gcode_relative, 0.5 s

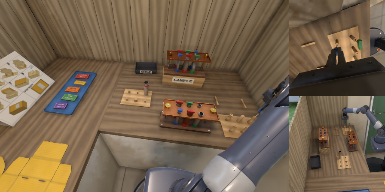R 520 -408 130, -1 0 -100, -100 -3 1, 9. Base. Camera 19 165 702, 66 11 -74, 17 -99 0

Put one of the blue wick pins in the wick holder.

G91 G1 X0.1 Y0.0 Z-7.7 A0.0 B0.0 C0.0 S26.0
